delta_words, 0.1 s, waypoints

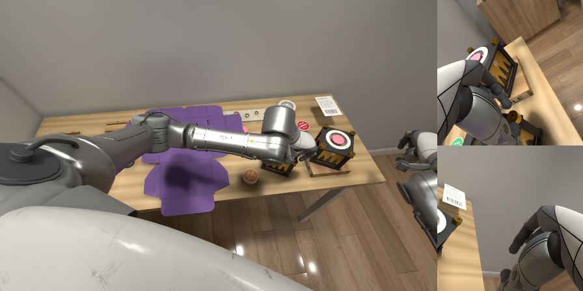R 536 516 315, 17 95 26, 38 -31 87, 14, tips 16 29 122, 18 72 124, 7 47 80, -11 43 71. L 257 597 337, -1 100 -1, -97 -1 -23, 12, tips 16 -31 122, 18 -71 124, 7 -47 79, -11 -44 71. Base. Head 24 56. Camera 1509, 0 83 56, 100 0 0

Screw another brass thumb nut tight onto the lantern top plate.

R right 0 close 1t500500500i500500500m500500500r500500500 L right 1 down 1 tipaway 1 ccw 25 open 1t500500500i500500500m500500500r500500500 E499500
